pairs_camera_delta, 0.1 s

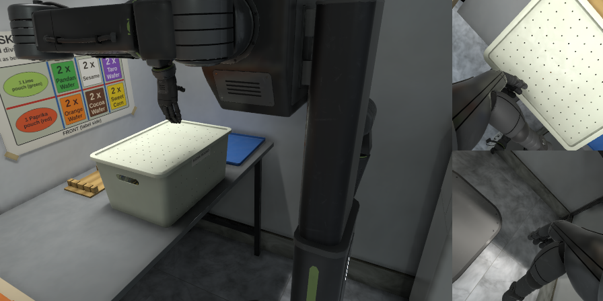R 315 324 1077, 21 93 30, -85 2 53, 81, tips 13 -10 103, 18 89 104, 3 90 105, -11 90 102, -24 88 86. L -148 -139 935, 40 27 88, 27 -95 17, 81, tips 13 11 102, 19 -90 104, 3 -90 105, -11 -90 102, -23 -88 86. Base. Camera 1317, -3 -91 -41

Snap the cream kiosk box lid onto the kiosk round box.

R: position x=+0 y=+0 z=+0 rotation rx=+0.0 ry=+0.0 rz=-0.1 thumb thumb_x=+0 thumb_y=+0 thumb_z=+0 index index_x=+0 index_y=+0 index_z=+0 middle middle_x=+0 middle_y=+0 middle_z=+0 ring ring_x=+0 ring_y=+0 ring_z=+0 little little_x=+0 little_y=+0 little_z=+0 | L: position x=+1 y=-2 z=-1 rotation rx=-0.2 ry=+0.2 rz=-0.2 thumb thumb_x=+0 thumb_y=-1 thumb_z=+1 index index_x=-1 index_y=+0 index_z=+0 middle middle_x=+1 middle_y=+0 middle_z=+0 ring ring_x=+0 ring_y=+0 ring_z=+0 little little_x=+0 little_y=+0 little_z=+0 | base forward=+0 left=+0 turn_left=+0.0
